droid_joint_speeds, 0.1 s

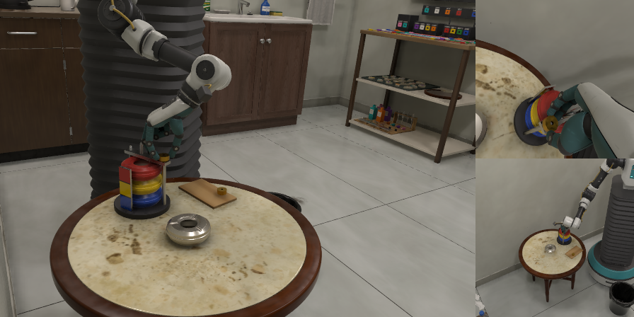R joints 4 28 69 11 -106 150, 240 -509 656, 0 0 -100, -94 -34 0, 20, tips 9 29 124, 24 63 125, 7 64 126, -10 41 57, -22 41 52. Torso joints 346. Base. Camera 582 -1371 1030, -17 91 -38, 98 21 6

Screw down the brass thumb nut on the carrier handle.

[0.00, 0.00, 0.00, 0.00, 0.00, 0.00, 0.70, 0.006, -0.043, -0.002, 0.001, 0.044, -0.002, -0.001, 0.045, -0.004, 0.000, 0.000, 0.000, 0.000, 0.000, 0.000, 0.000, 0.000, 0.000, 0.00]
